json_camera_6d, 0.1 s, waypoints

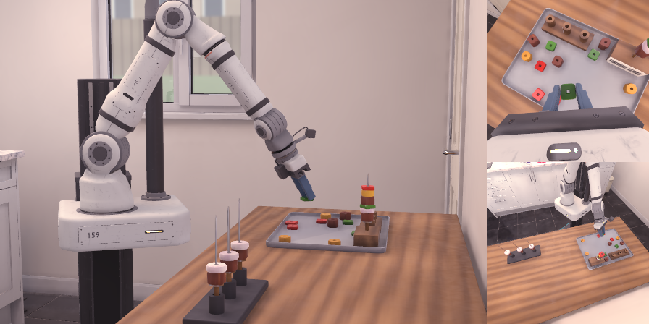R 176 88 1913, 47 84 28, 34 12 -93, 31. Base. Camera 432, 0 -99 -12
{"arm": {"position": [0.176, 0.088, 1.913], "rotation": [0.818, -0.527, 0.230, 0.338, 0.118, -0.934], "gripper": 0.031}, "base": [0.000, 0.000, 0.000]}

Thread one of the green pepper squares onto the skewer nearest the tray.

{"arm": {"position": [0.138, 0.063, 1.821], "rotation": [0.832, -0.522, 0.187, 0.289, 0.121, -0.950], "gripper": 0.030}, "base": [0.000, 0.000, 0.000]}
